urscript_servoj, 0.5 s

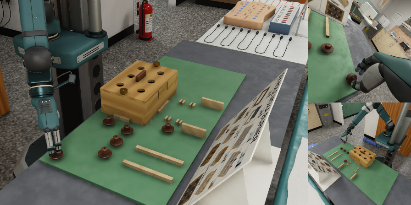R joints -42 36 103 4 0, 501 411 54, 0 0 -100, 75 66 0, 28, tips 15 25 124, 24 68 125, 6 68 125. Torso joints 529. Base. Camera 1053 968 664, -77 -36 -53, -44 90 3
servoj([-0.7252, 0.6246, 1.8044, 0.0683, 0.0016])
rq_move(182)
set_thumb([0.015, 0.025, 0.124])
set_index([0.024, 0.068, 0.125])
set_middle([0.006, 0.068, 0.125])
set_torso([0.529])
set_base([0.000, 0.000, 0.0000])

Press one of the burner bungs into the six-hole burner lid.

servoj([-0.7247, 0.6580, 1.8047, 0.0329, 0.0012])
rq_move(186)
set_thumb([0.015, 0.027, 0.124])
set_index([0.024, 0.065, 0.125])
set_middle([0.006, 0.066, 0.125])
set_base([0.000, 0.000, 0.0001])
